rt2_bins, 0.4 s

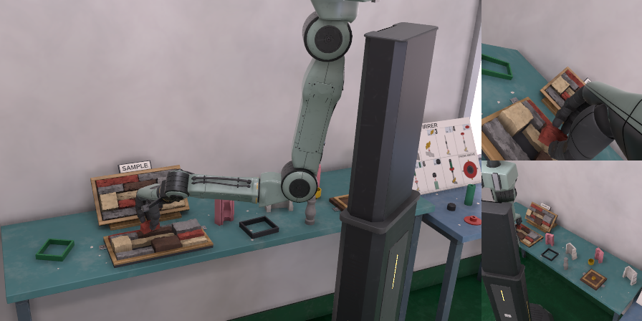R 574 169 917, 23 -13 -97, 93 -26 26, 22, tips 19 29 149, 31 70 150, 8 70 150, -13 51 68. Base. Camera -587 1273 1802, 54 -74 -39, -80 -59 2

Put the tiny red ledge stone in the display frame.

0 136 142 114 137 123 87 238 128 128 128 128 128 128 128 128 128 128 128 128 128 128 128
